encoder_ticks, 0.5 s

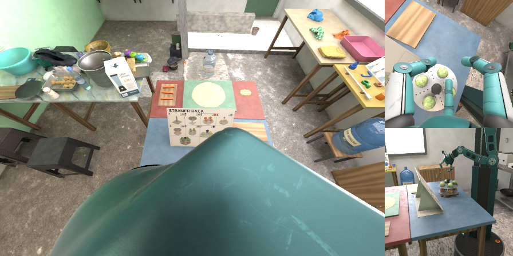R joints 91 -18 132 3 -54 128, 15 -347 246, -46 -47 -75, -61 79 -12, 59, tips 0 -38 152, 33 19 152, -33 19 152. Torso joints 839. Base. Head -52 62. Camera 69 -51 914, 29 -37 -88, -79 -62 0
3079,1847,3545,2085,1432,3506,59,0,-38,152,33,19,152,-33,19,152,839,0,0,2048,1456,2752

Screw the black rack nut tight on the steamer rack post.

3083,1844,3546,2096,1439,3485,59,0,-38,152,33,19,152,-33,19,152,839,0,0,2048,1457,2753
